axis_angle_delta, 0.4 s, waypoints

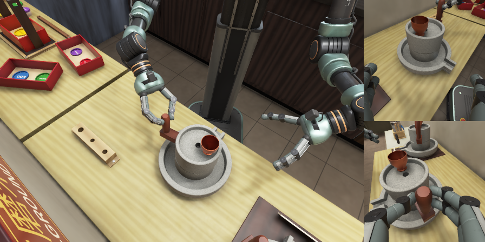R 506 -220 970, 64 55 -54, 65 -76 -2, 19, tips 0 -19 145, 12 16 146, -12 17 146. L 517 99 965, 13 -80 -59, -99 -16 -1, 126, tips 0 83 141, 12 -82 142, -12 -82 142. Base. Camera 878 -121 1491, -58 -7 -81, -17 98 4

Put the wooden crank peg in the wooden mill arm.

right position: -1.3 0.7 0.0; rotation: -0.07 0.17 -0.98 4.7; gripper: 0.4; thumb: 0.0 2.0 -0.8; index: 0.0 -1.8 -0.8; middle: 0.0 -1.8 -0.7
left position: 0.1 0.0 0.0; rotation: 0.08 1.00 0.02 0.1; thumb: 0.0 0.1 0.0; index: 0.0 0.0 0.0; middle: 0.0 0.0 0.0
base: 0.0 0.0 0.0
